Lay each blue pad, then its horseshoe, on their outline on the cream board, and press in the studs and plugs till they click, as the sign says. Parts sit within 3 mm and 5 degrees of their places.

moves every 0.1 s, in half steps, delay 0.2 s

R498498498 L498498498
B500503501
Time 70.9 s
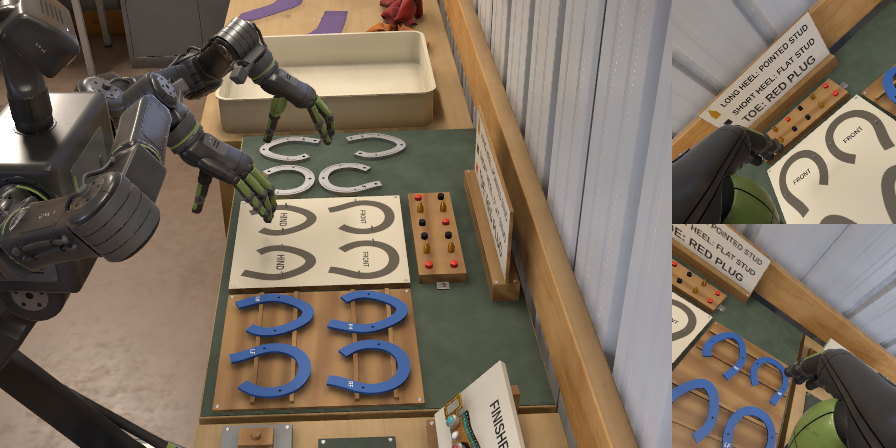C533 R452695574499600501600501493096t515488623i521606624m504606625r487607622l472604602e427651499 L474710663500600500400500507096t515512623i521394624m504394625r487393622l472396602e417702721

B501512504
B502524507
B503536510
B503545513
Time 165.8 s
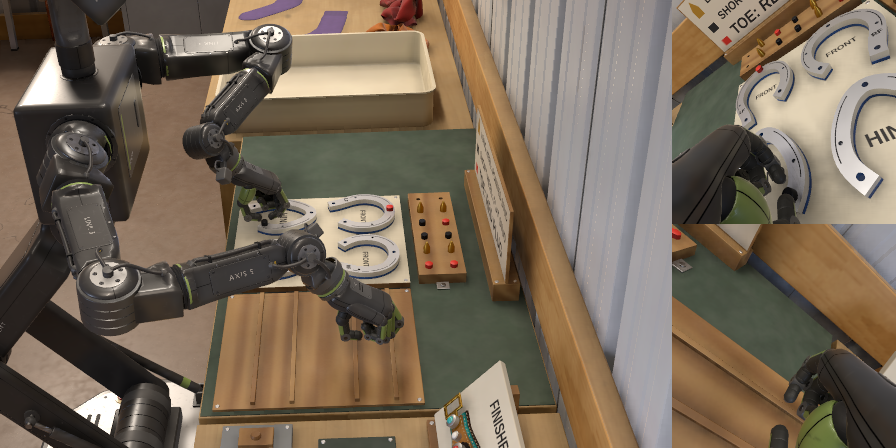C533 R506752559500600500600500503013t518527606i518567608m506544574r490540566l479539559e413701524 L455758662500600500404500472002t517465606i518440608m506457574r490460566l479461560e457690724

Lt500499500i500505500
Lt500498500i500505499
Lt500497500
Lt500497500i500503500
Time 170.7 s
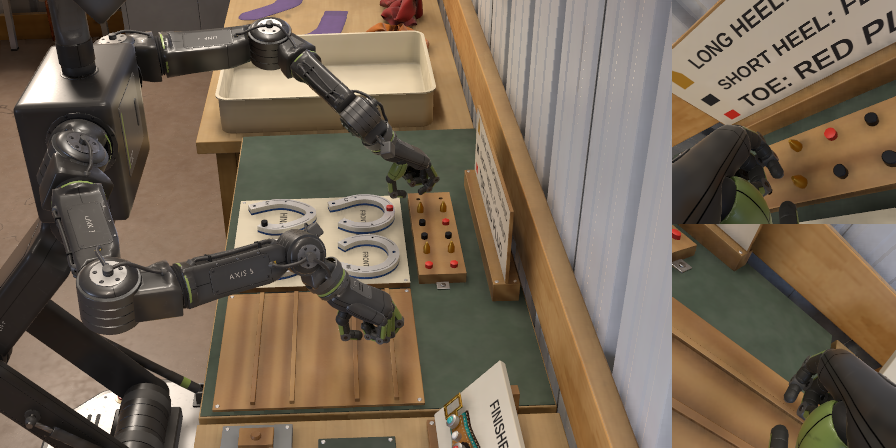C533 R506752559500600500600500503013t518527606i518567608m506544574r490540566l479539559e412700524 L534755675500600500406500467013t517473606i517433608m507457574r490460566l478461560e457689721

L496520502
L496504500e501496494
Le501492494
hold
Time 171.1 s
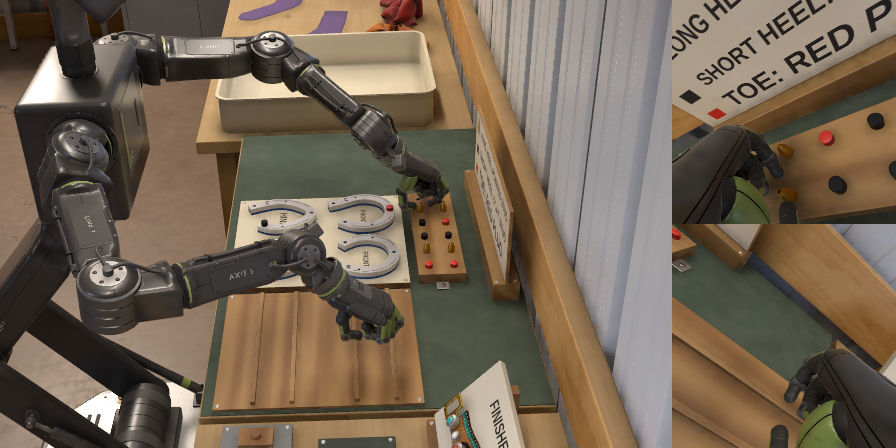C533 R506752559500600500600500503013t518527606i518567608m506544574r490540566l479539559e412700524 L535761675500600500406500467013t517473606i517433608m507457574r490460566l478461560e458691719

L496500500t500495500i500505500
L496506500
L494508499i500505500
Li501505500
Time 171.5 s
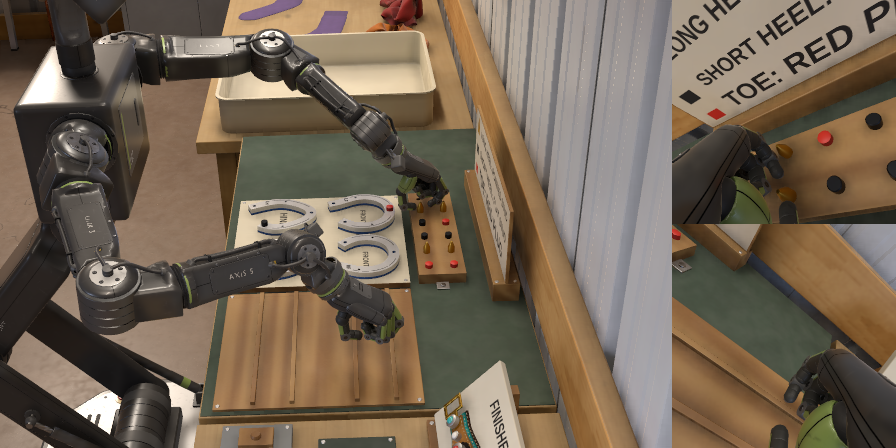C533 R506752559500600500600500503013t518527606i518567608m506544574r490540566l479539559e412700524 L535761675500600499406500467010t517471606i518436608m507457574r490460566l478461560e458691719

L498500502i501505500
Lt501498500i501505500
Lt501499500i500501500
Lt501494497i501506496m500500499r500500498l500500498
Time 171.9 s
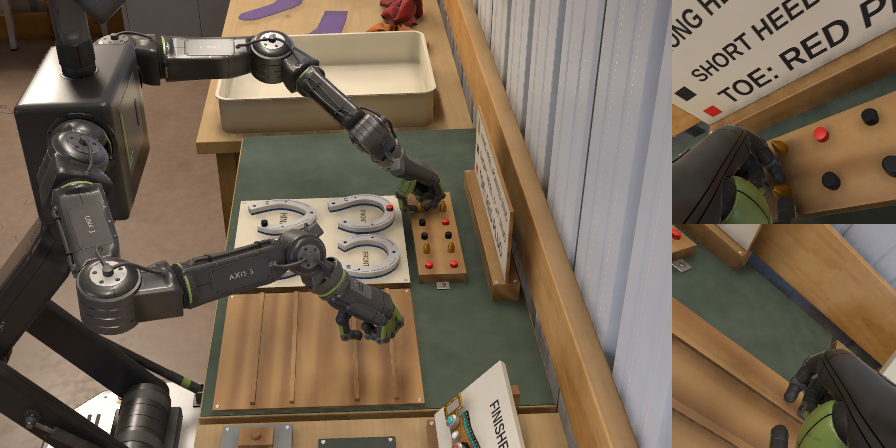C533 R506752559500600500600500503013t518527606i518567608m506544574r490540566l479539559e412700524 L535762675500600500406500467004t517468606i519441608m507457574r490460566l478461560e458692719

Lt501488493i502512492m500500497r500500497l501500497
Lt501485491i503515490r500500497
L498496502m500500497r500500497l501499497
L498492502t501486493i503514492m500500497r500500497
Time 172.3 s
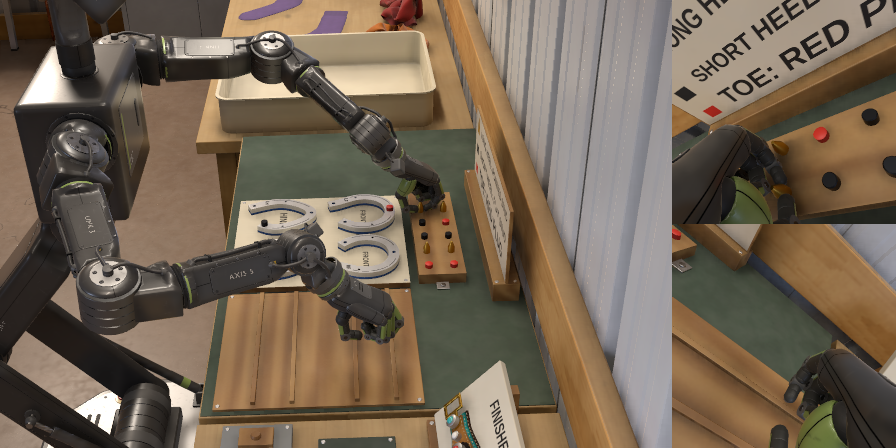C533 R506752559500600500600500503013t518527606i518567608m506544574r490540566l479539559e412700524 L535762675500600500406500467002t518466606i518442608m507457572r490460564l479461558e458692719

L498482502t500491496i502511495m500500497r500500497l501500498
L496468502t500493497i501509496m500500497r500500497l500500498
L488458503i502509495m500500497l500500498
L461458508500504500500m500500497r500499497l500500498
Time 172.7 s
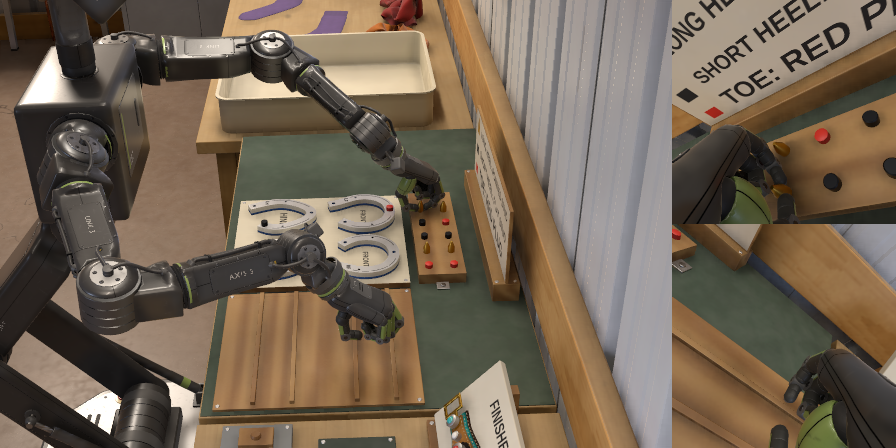C533 R506752559500600500600500503013t518527606i518567608m506544574r490540566l479539559e412700524 L535760675500600500406500467002t518466606i518442609m507457568r490460561l479460555e458690720

L434464516500508500500m500500497l500499498
L416476520500508502500t501492496i502510494r500499498e479468566
L408486519500510502500t501490495i502511493m500499498r500499499
L404494519500510502500t501488494i502513492l500499499
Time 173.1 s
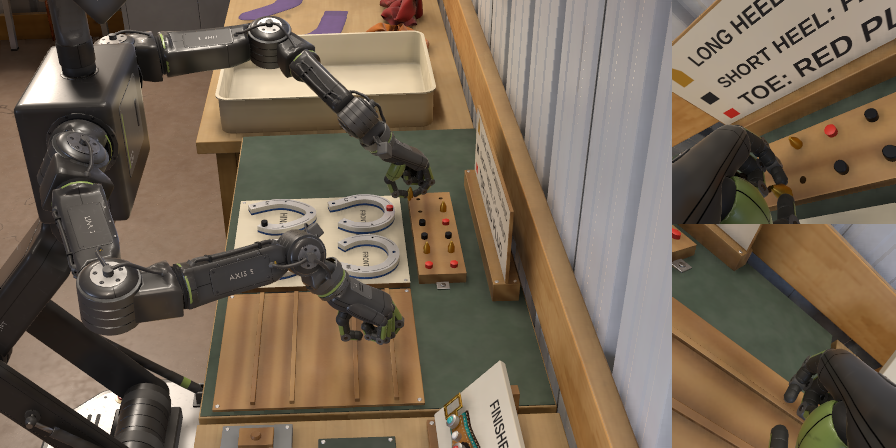C533 R506752559500600500600500503013t518527606i518567608m506544574r490540566l479539559e412700524 L525752677501600500405501470002t517466606i519442609m507457564r490459558l479460552e455683731

L402500520500510500500t501487493i502514491m500499499r499499499
L404500521500510500500t501485492i502516490r499499499e473490552
L408504519500510502500t502484491i504517489
L420512516500508502500r500499499
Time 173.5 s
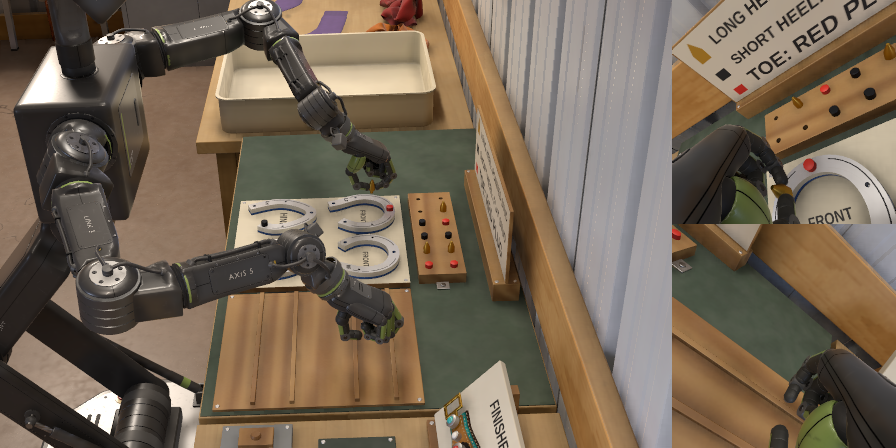C533 R506752559500600500600500503013t518527606i518567608m506544574r490540566l479539559e412700524 L505751680501600500403501477003t518466606i518442609m507455563r490458556l478459551e449681745

L438522514500506502500i504517488
L467528507500504502500
L490530503
L498518502
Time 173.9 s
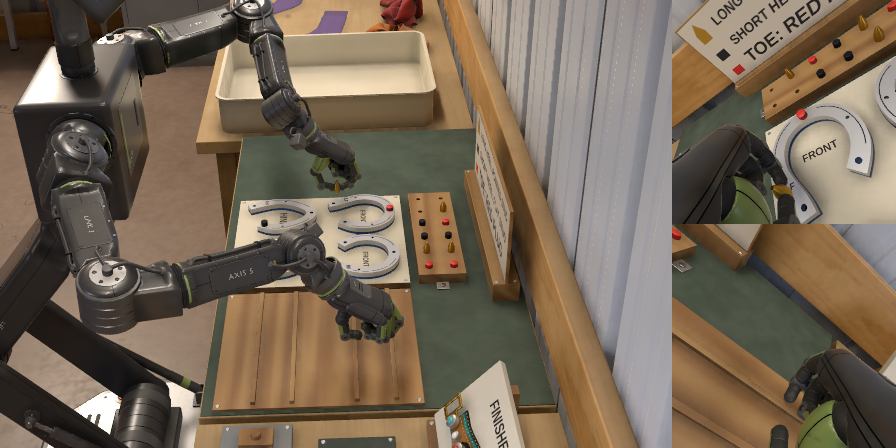C533 R506752559500600500600500503013t518527606i518567608m506544574r490540566l479539559e412700524 L490755683501600499401500483003t518466606i518442609m507455563r490457556l478458551e445683751

hold
hold
L500498500
L504500498
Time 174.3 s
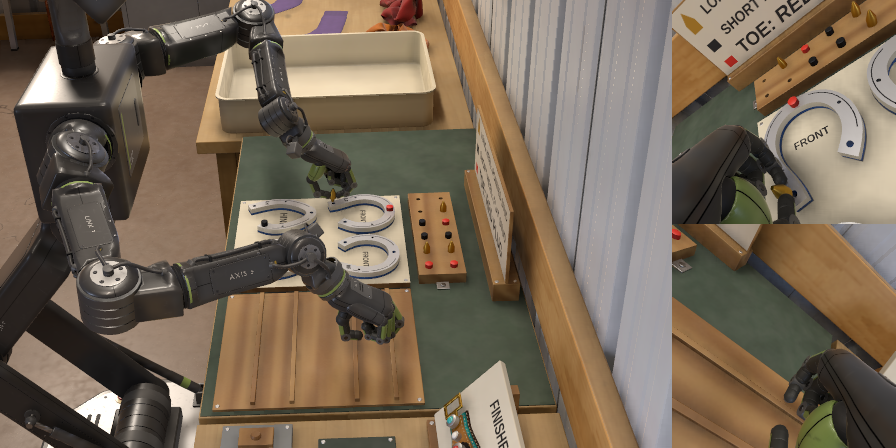C533 R506752559500600500600500503013t518527606i518567608m506544574r490540566l479539559e412700524 L490758683500600500401500483003t518466606i518442609m507455563r490457556l478458551e445685750

L502502498
L500502500
L498504500e502498496
L498506500e505496492
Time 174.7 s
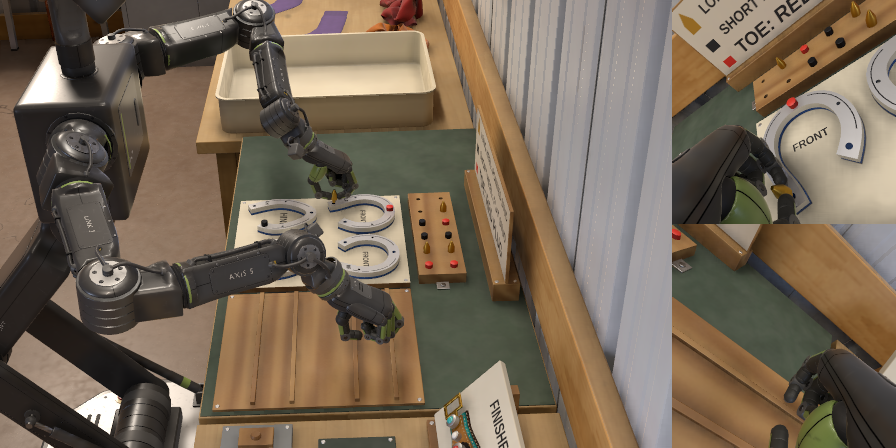C533 R506752559500600500600500503013t518527606i518567608m506544574r490540566l479539559e412700524 L491759683500600500401500483003t518466606i518442609m507455563r490457556l478458551e446685750

L498504502e502498496
Le500504500
hold
hold
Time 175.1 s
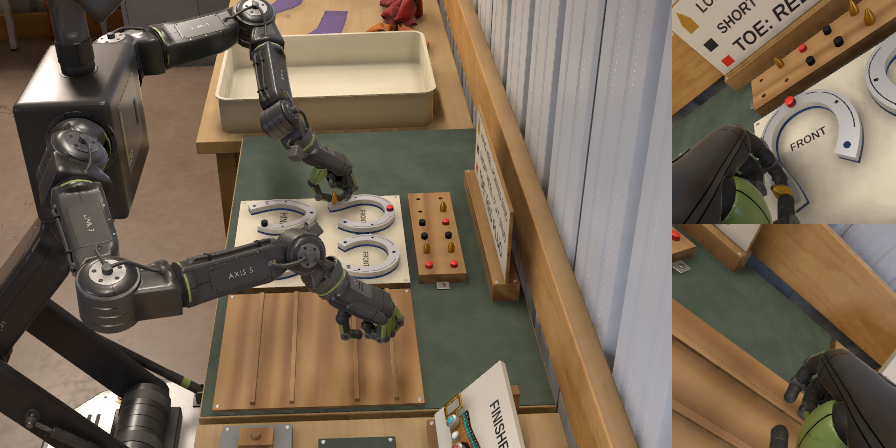C533 R506752559500600500600500503013t518527606i518567608m506544574r490540566l479539559e412700524 L490760683500600500401500483003t518466606i518442609m507455563r490457556l478458551e446685749

L498500502t501488493i503513491
L498504502t500496498i501505497
Lt500501500i500499500
Lt500504500i500497500
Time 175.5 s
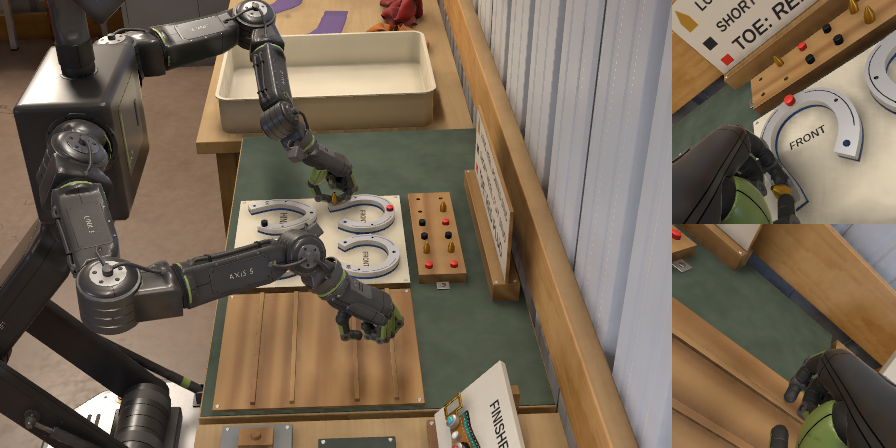C533 R506752559500600500600500503013t518527606i518567608m506544574r490540566l479539559e412700524 L490761683500600500401500483003t518466606i518442609m507455563r490457556l478458551e446686749

L498498502t500505500i499495500
L498494502
L498486502t500501500i500496500m500501503r500501502l500501501
L498478502t500499500m500501506r500503503l501503503
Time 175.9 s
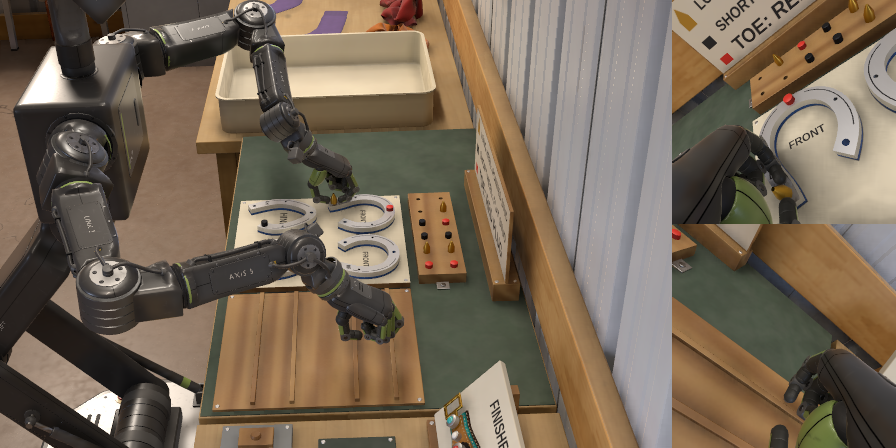C533 R506752559500600500600500503013t518527606i518567608m506544574r490540566l479539559e412700524 L490760683500600500401500483010t518471606i518438609m507455563r490457556l478458551e446686749

L498472502i500499499m500500506r500502506l501502505
L498472502t500499500m500500506r500501504
L498482502m499500505l500500502
Lm499500504r500500502l500500502
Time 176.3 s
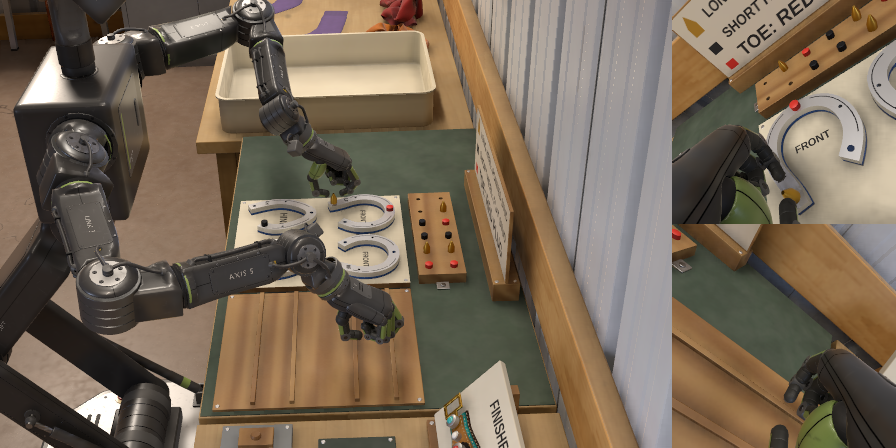C533 R506752559500600500600500503013t518527606i518567608m506544574r490540566l479539559e412700524 L490755683500600499401500483010t518470606i518436608m507456570r490460561l479461555e445683750

Lr500500502
Lr500500502
Lt500495500i501505500m500500501r500500503l501500503
hold
Li500505500r500500502
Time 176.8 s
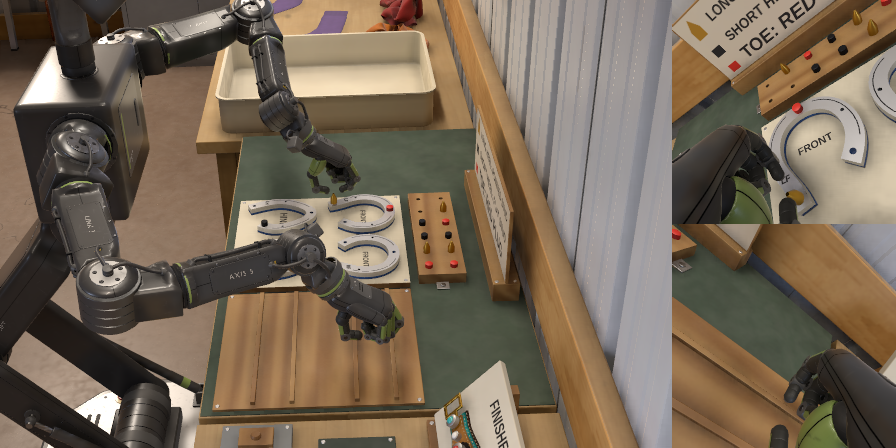C533 R506752559500600500600500503013t518527606i518567608m506544574r490540566l479539559e412700524 L490755683500600500401500483008t518469606i518437608m506456573r490460564l479461558e445683750

Li500505500
Li500505500
Lt500499500i501505500
Lt500497500i501505500
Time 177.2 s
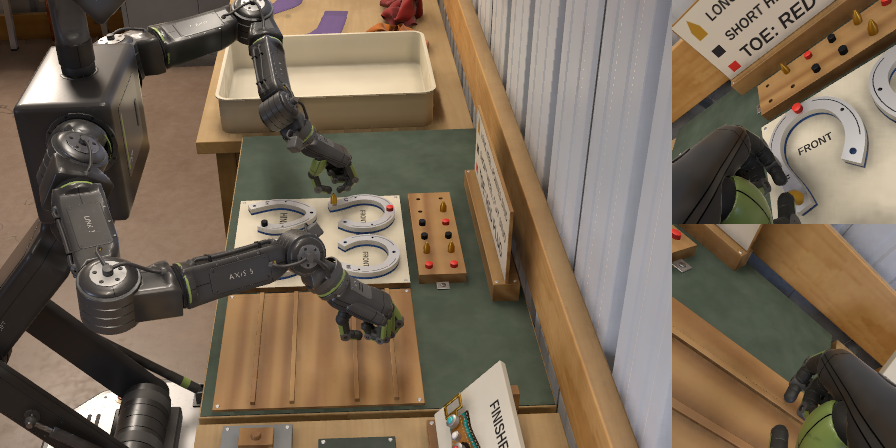C533 R506752559500600500600500503013t518527606i518567608m506544574r490540566l479539559e412700524 L490755683500600499401500483000t518465606i518443608m506457574r490460566l479461560e445683750

Li501505500
Lt500497500
Lt500496500
Lt500496500
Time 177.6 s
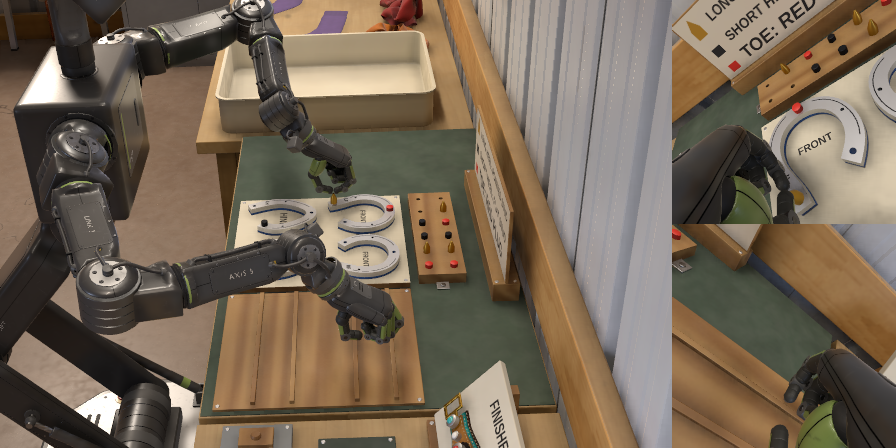C533 R506752559500600500600500503013t518527606i518567608m506544574r490540566l479539559e412700524 L490755683500600500401500483000t518462607i520449608m506457574r490460566l479461560e445683750

L500504504t500495499
L499512506t500498498i500503498m500500499r500500499l500500499
L499518506t500498498m500500497r500500497l500500498
L497524506t500497498i501506496l500500497e502506498
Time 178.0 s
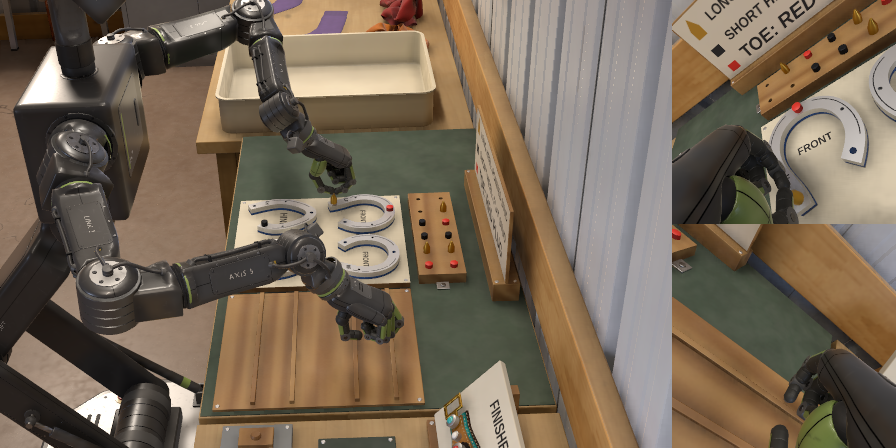C533 R506752559500600500600500503013t518527606i518567608m506544574r490540566l479539559e412700524 L491756683500600499401500483000t518459606i519448609m506456574r490460566l479461560e445683750

L496530504
L496534504l500499499
L495534506
L495528506
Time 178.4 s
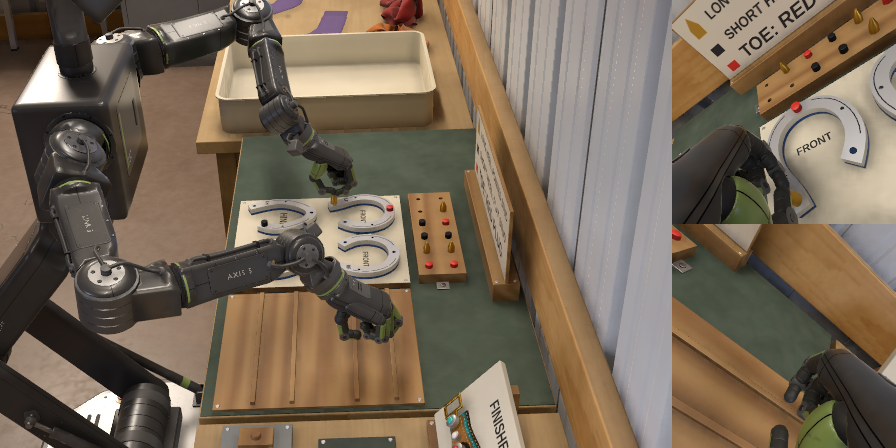C533 R506752559501600500600499503013t518527606i518567608m506544574r490540566l479539559e413700524 L491757683502600499401501483000t517460603i520448607m506456571r490460563l479461557e446684750

L495516506
L495504506
L495502506502500502500
hold
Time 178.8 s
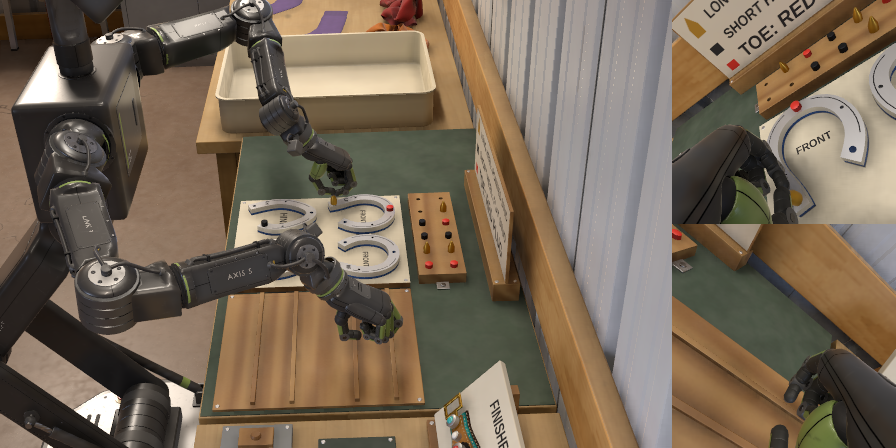C533 R506752559500600500600500503013t518527606i518567608m506544574r490540566l479539559e413700524 L491757683500600499401500483000t518460604i520449607m506456571r490460563l478460557e445683750

hold
L496502504t500497500
L496498504t500501501i500500499m500500501r500500501l501500501
L498494504t500508503i499491500m500500502r500500502
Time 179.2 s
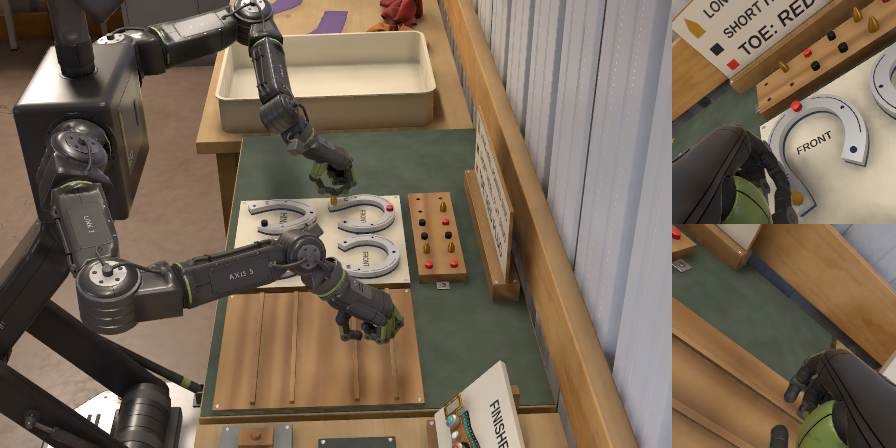C533 R506752559500600500600500503013t518527606i518567608m506544574r490540566l479539559e413700524 L491756683500600500401500483000t518459605i520449608m506457571r490460563l478460557e445683750

L500490502t500513501i498485500l500500502
L514484499t500512501m500500502r500500502
L535482495t500507500
L565486490500502500500l500501501e514488477
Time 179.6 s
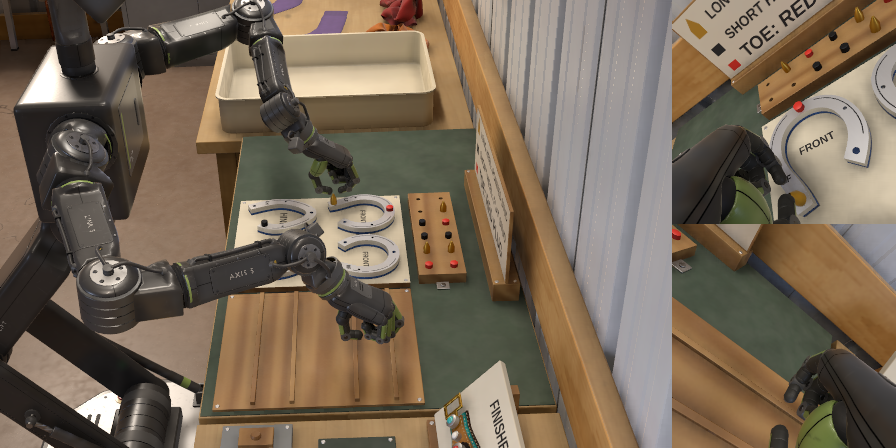C533 R506752559500600500600500503013t518527606i518567608m506544574r490540566l479539559e412700524 L492755684500600500401500483010t518471606i518436608m506457573r490460565l478460559e445682750

L588492488500504500500
L600496488
L604496486500502498500
L606498486500504498500e528512440
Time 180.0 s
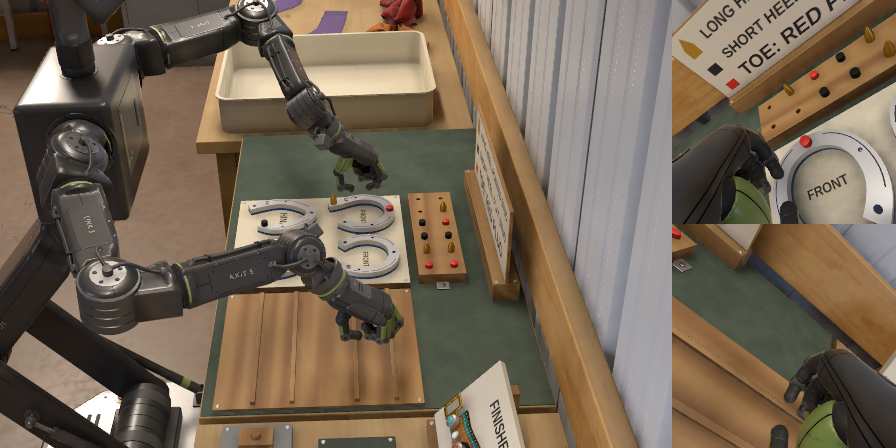C533 R506752559500600500600500503013t518527606i518567608m506544574r490540566l479539559e412700524 L510753681499600500401499485013t518473607i518434608m506457574r490460566l478461560e450682743

L606498486498504498500e529516432
L604498486e528524424
L598500485500502498500e524526416
L584510488
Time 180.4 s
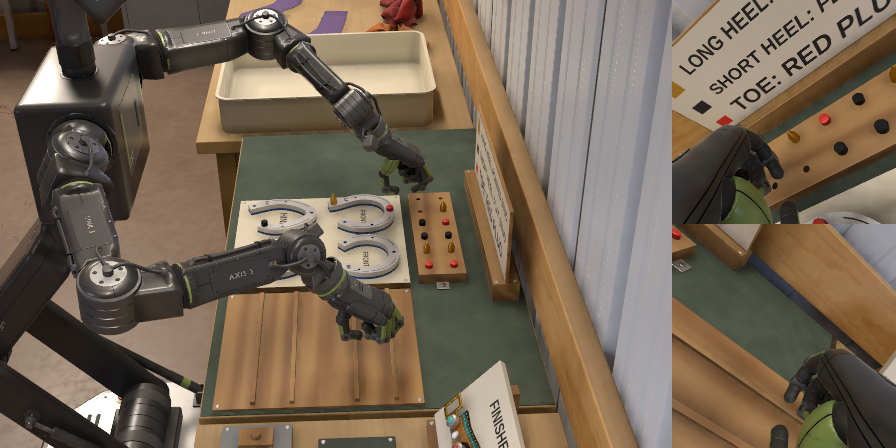C533 R506752559500600500600500503013t518527606i518567608m506544574r490540566l479539559e412700524 L533753678499600500401499487013t518473607i518434608m506457574r490460566l478461560e456686728

L567522491498502498500
L536534498
L510536501
L498524504
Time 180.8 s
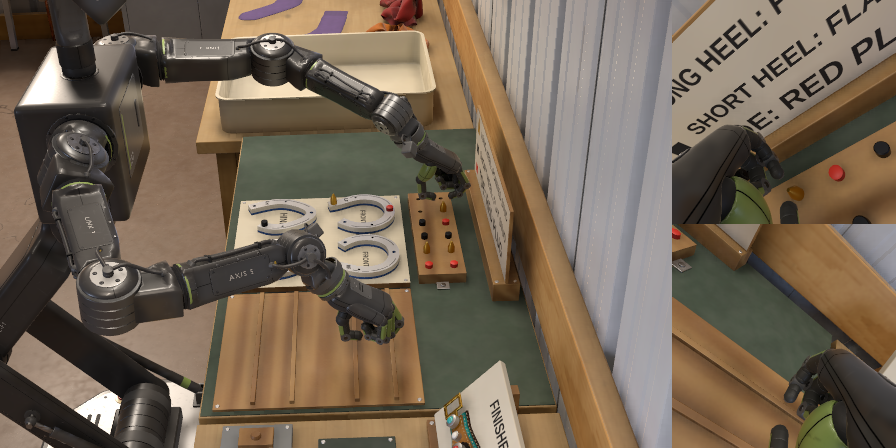C533 R506752559500600500600500503013t518527606i518567608m506544574r490540566l479539559e412700524 L547758675499600499401499489013t518473607i518434608m506457574r490460566l478461560e458693712

hold
hold
hold
hold
L494504499t500495500i501505500
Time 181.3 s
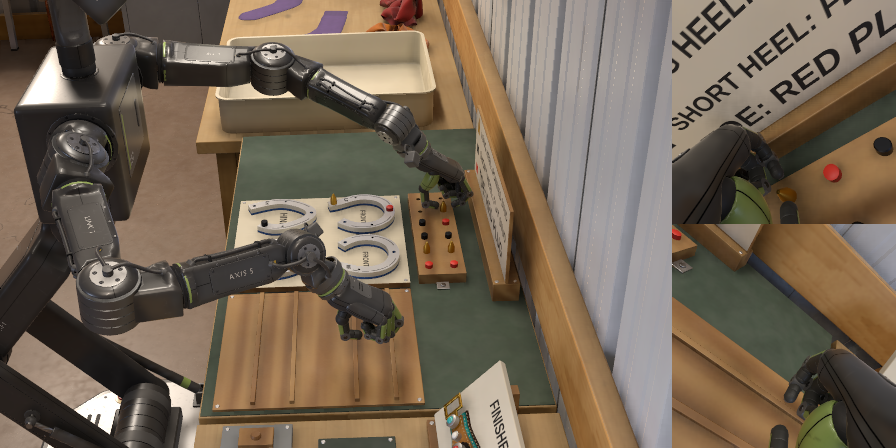C533 R506752559500600500600500503013t518527606i518567608m506544574r490540566l479539559e412700524 L548761675500600499401500488013t518473607i518434608m506457574r490460566l478461560e458695712

L494508499
L494506501i500505500
Lt500498500i500505500
Lt500498500i500505500
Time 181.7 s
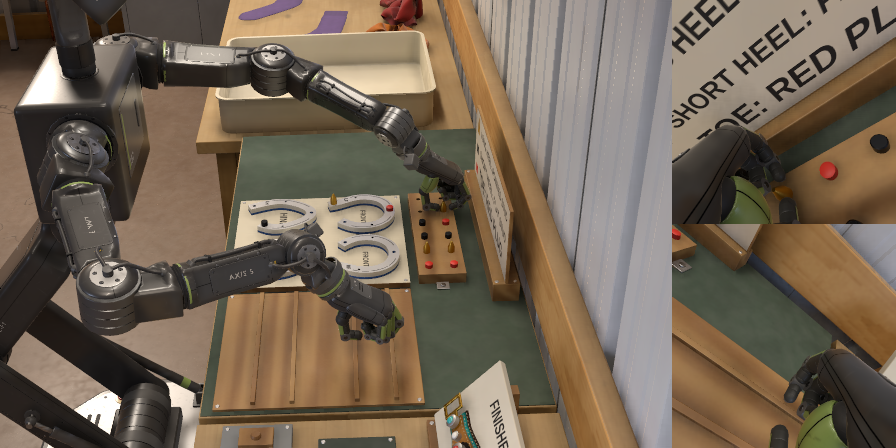C533 R506752559500600500600500503013t518527606i518567608m506544574r490540566l479539559e412700524 L547762675500600499401500488006t518469607i518439608m506457574r490460566l478461560e458696712

Lt500498500i501505500
Lt500500499i500501500
Lt500496497i501505497m500500499r500500499l501500499
Lt501490495i502509494m500500497r500500497l501500497
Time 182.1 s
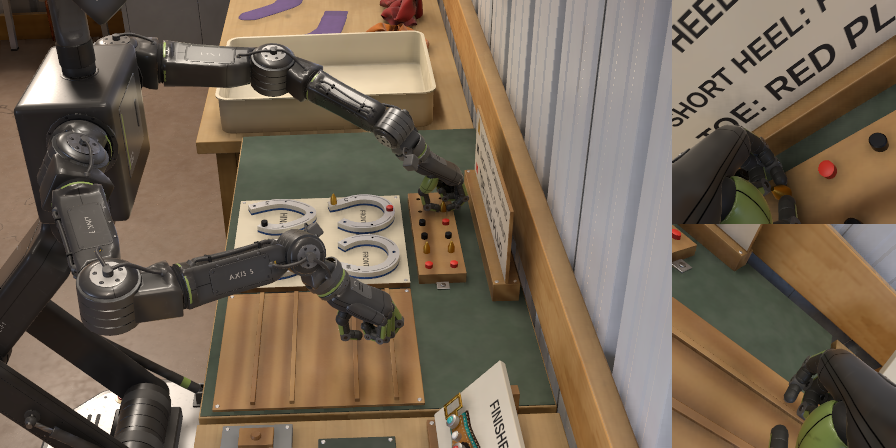C533 R506752559500600500600500503013t518527606i518567608m506544574r490540566l479539559e412700524 L547762675500600499401500488004t518468607i519442608m506457574r490460566l478461560e458696712

Lt502486493i503513492
L498492502t501489494i502512493m500500497r500500497l501500497
L498484502t501492496i502509495m500500497r500500497l501499497
L496468502t501493497i502509496m500500497
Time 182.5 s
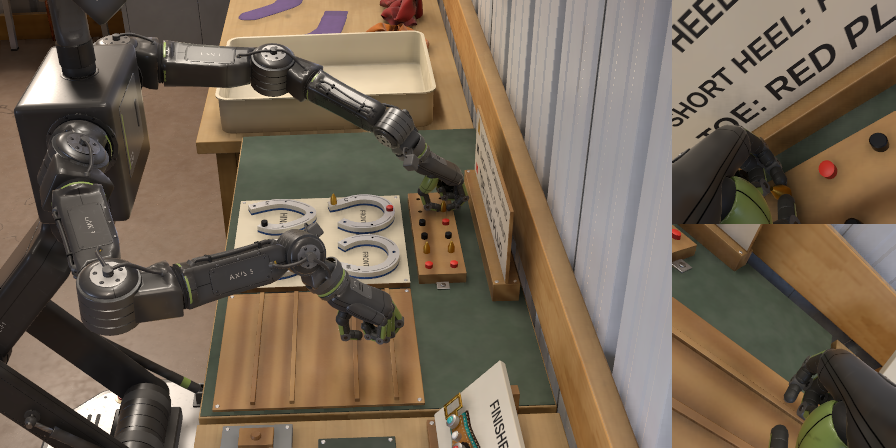C533 R506752559500600500600500503013t518527606i518567608m506544574r490540566l479539559e412700524 L547762675500600499401500488002t518467606i518442608m506457571r490460563l479461557e458696712

L488456503m500500497r500500497l500500498
L457454506500494500500i501509495m500500497l500500498e500456542
L425464509500486500500m500500497r500499497l500500498
L404476511500482500500t501492496m500500497l500499498
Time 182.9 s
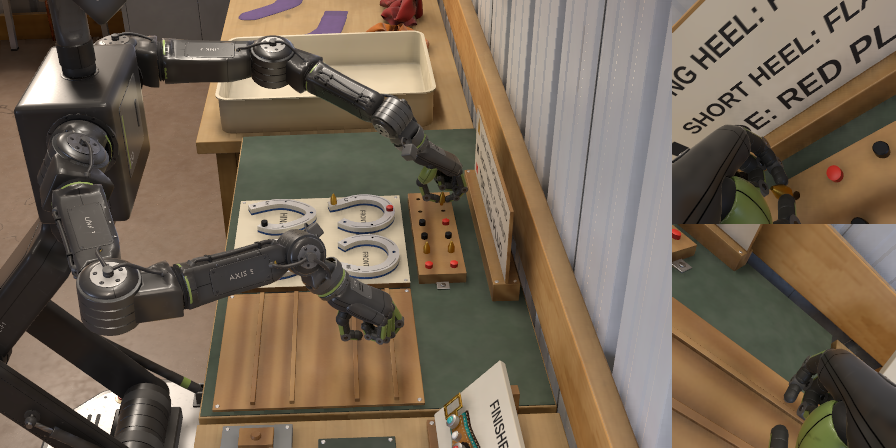C533 R506752559500600500600500503013t518527606i518567608m506544574r490540566l479539559e412700524 L543754675500600500401500487002t518467607i519443609m506456567r490460559l479460554e458690718

L395490510500482502500t501490494i503511493
L393494508502482502500t501488494i503512492m500499498r499499499l500499499e483476549
L393498510502482502500t501487493i502514491l500499499e487476535
L391500509500480502500t502486492i498514490m500499499r500499499e487484531
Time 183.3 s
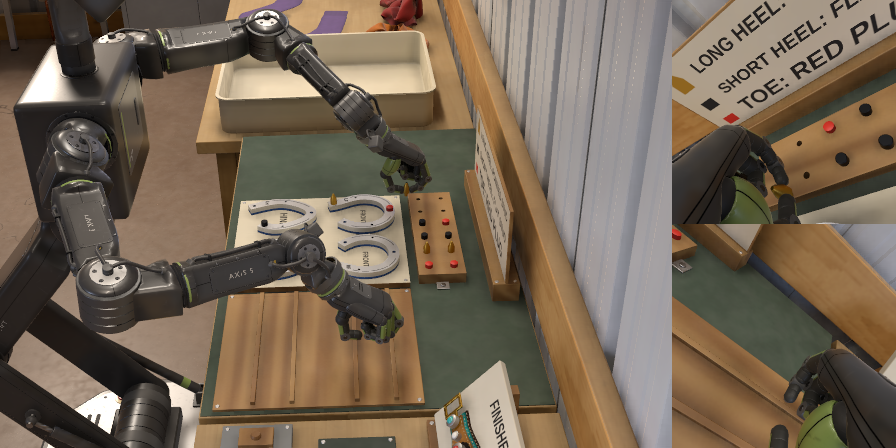C533 R506752559500600500600500503013t518527606i518567608m506544574r490540566l479539559e412700524 L522751677501600500403501474001t518466606i524444608m506456564r490459557l479459552e454682732

L391500509500480502500t504484491i498515489r500499499e487488529
L391500509500482502500i503517488e490492521
L391498509502482502500r500499499e492494517
L391498509502480502500e497500506
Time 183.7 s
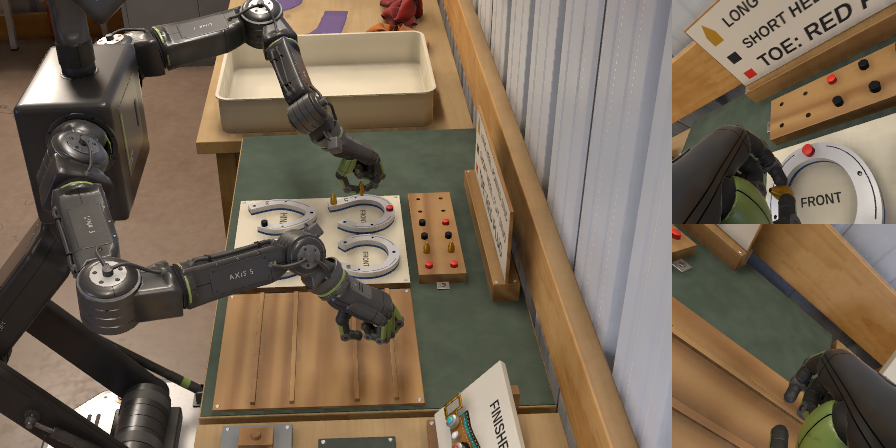C533 R506752559500600500600500503013t518527606i518567608m506544574r490540566l479539559e412700524 L499751678501600499408500461003t519466607i518443609m506455563r490458556l478459551e451679739

L393500510500480502500e498504504
L393500510500480502500e500504498
L391500509502480502500
L395496508502482500500
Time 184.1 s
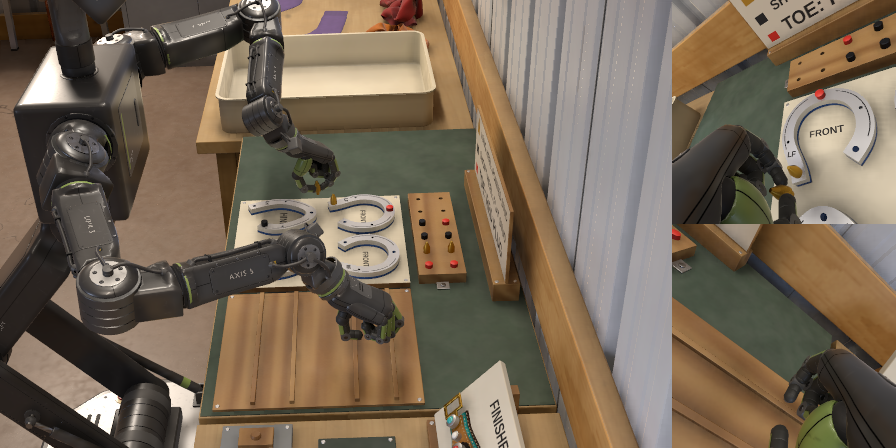C533 R506753559500600500600500503013t518527606i518567608m506544574r490540566l479539559e412701524 L476752680501600499415500448003t519466607i518443609m506455563r490457556l478459551e451679740

L395502508500482502500e513504471
L403506509500482502500e516484457
L417512508502484502500e517480445
L449526505e514500463
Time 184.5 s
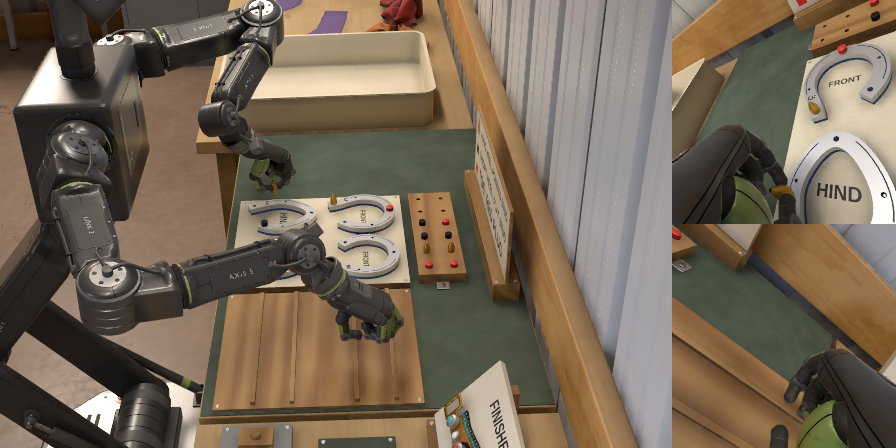C533 R506752559500600500600499503013t518527606i518567608m506544574r490540566l479539559e413700524 L454752682501600499423500437003t519466607i518443609m506455563r490457556l478459551e453679735

L480534502e508518479
L496524502t501485492i504515489
L500508502t500490495i502511492l500499500
L498500502t500493496i502509494
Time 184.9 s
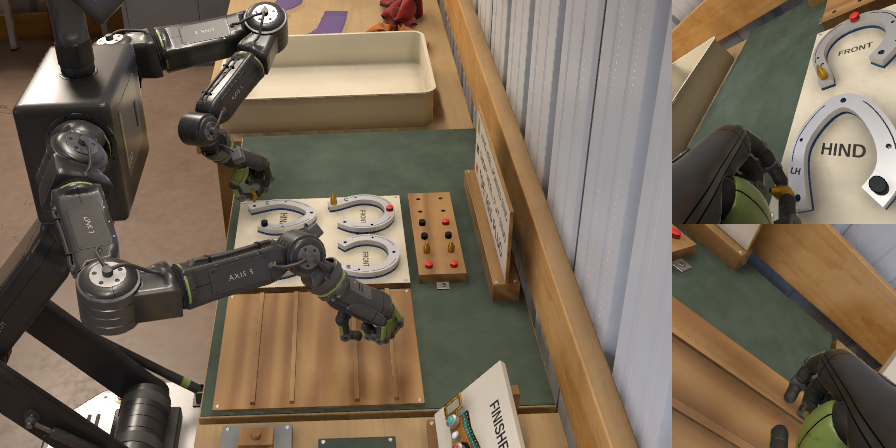C533 R506752559500600500600500503013t518527606i518567608m506544574r490540566l479539559e413700524 L448757682500600500425500434003t519466607i518443609m506455563r490457556l478459551e455681729

hold
hold
L498498502t500493497
L498500502504500502500
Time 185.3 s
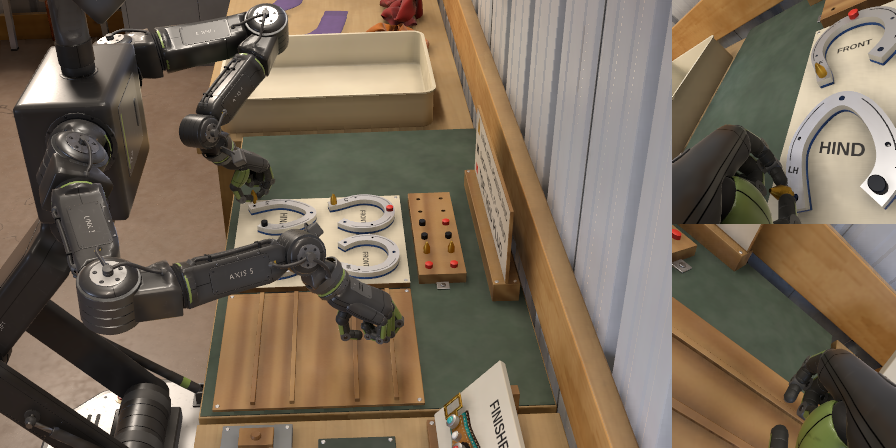C533 R506752559500600500600500503013t518527606i518567608m506544574r490540566l479539559e413700524 L448758682500600500425500434003t518467607i518443609m506455563r490457556l478458551e455681729

L498502498511500509500
L498502496511500509500
L498504500
L498506502
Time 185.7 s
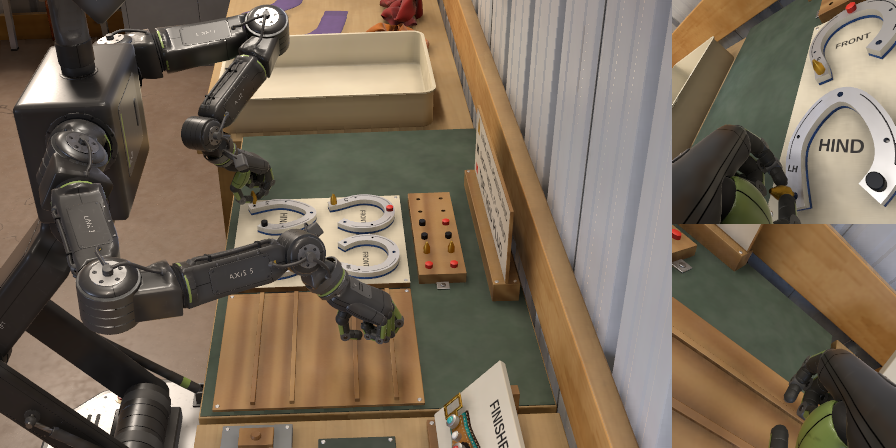C533 R506752559500600500600500503013t518527606i518567608m506544574r490540566l479539559e413700524 L448758682495600506425500434003t518467607i518443608m506455563r490457556l478458551e456681726

L498508502
L498506502
hold
hold
